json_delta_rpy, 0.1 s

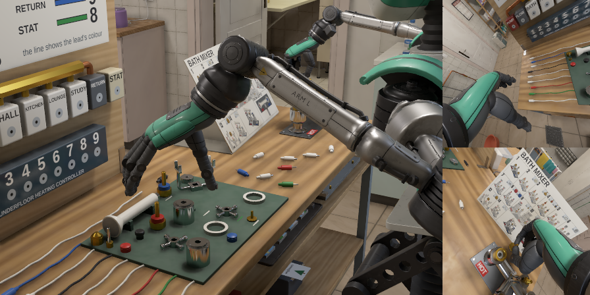R 523 -506 170, 0 0 -100, 91 43 0, 0, tips 18 36 106, 19 53 108, 7 44 66, -10 41 59, -22 41 54. L 312 493 273, 1 0 -100, -88 -47 -1, 96, tips 15 12 123, 21 -106 124, 4 -106 125, -13 -107 122, -28 -104 102. Base. Camera -153 1168 648, 46 -81 -36, -87 -49 0

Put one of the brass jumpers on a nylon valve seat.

{"right": {"position": {"x": 0.4, "y": -0.5, "z": -11.8}, "rotation": {"roll": 0.0, "pitch": 0.3, "yaw": 0.6}}}
